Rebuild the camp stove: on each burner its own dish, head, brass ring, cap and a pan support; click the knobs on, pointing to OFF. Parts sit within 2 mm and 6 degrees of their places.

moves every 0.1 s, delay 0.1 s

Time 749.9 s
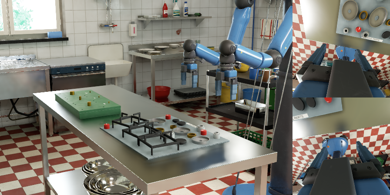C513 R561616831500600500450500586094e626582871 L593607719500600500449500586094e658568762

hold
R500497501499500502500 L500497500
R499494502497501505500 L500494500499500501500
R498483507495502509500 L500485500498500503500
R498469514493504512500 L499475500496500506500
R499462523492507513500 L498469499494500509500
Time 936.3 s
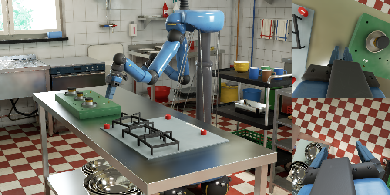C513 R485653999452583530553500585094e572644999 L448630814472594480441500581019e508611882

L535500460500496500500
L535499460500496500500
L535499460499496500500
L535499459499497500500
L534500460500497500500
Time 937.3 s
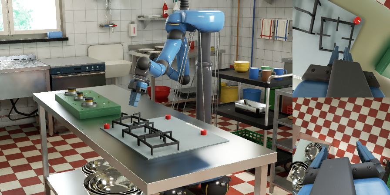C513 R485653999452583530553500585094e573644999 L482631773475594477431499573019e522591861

L504511495
L501508499
L500504500
L500502500
hold
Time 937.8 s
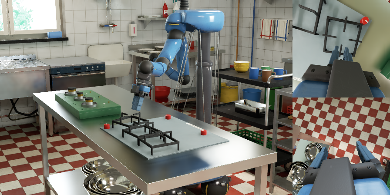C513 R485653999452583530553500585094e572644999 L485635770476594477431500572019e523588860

hold
hold
L499503500
L499508500
L500511500
L500511501
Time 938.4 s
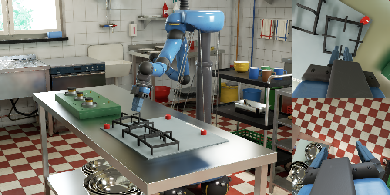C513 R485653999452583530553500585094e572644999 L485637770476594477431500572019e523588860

L500510501
L500509500
L500506500
hold
L500501500
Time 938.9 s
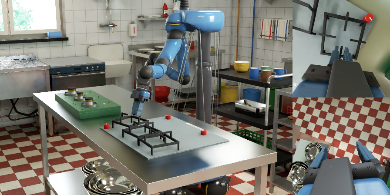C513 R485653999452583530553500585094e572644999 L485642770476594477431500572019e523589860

L500500500500500500481
hold
hold
hold
hold
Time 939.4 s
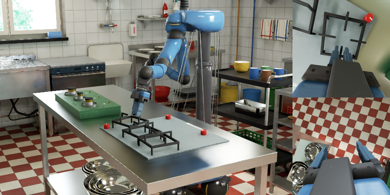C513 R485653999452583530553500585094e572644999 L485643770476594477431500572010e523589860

hold
L500499500
L500494501
L498486503
L493470509
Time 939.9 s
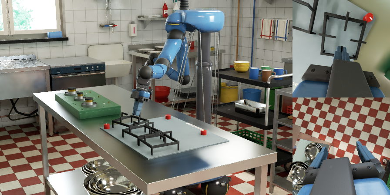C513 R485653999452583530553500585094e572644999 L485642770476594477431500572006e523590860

L488458516499501501500
L483453525
L479456532499502501500
L475464537499502501500
L472474541499502501500
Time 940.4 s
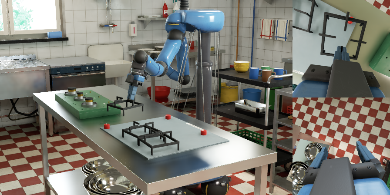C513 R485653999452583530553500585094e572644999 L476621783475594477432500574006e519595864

L469485544498503501500
L468493545497503502500
L468497546496503503500
L467497547496503504500
L467497547496503504500
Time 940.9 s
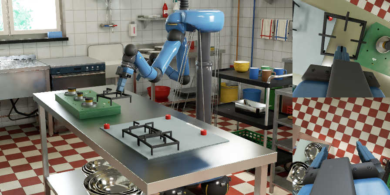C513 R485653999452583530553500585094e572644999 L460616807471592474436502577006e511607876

L468498546497503503500
L468498546498503503500
L468498546498502503500
L468498546499502503500
L468498547500503502500
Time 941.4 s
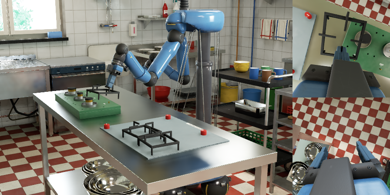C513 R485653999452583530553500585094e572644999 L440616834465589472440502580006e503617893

L469497546500503502500
L469498546501503502500
L469498547501503502500
L469498546501503501500
L469498546501503501500
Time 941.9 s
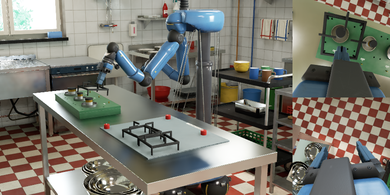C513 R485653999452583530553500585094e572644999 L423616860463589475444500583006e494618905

L469497546500503502500
L470498547500503501500
L470498547501503500500
L470498547502503500500
L470498546502503500500
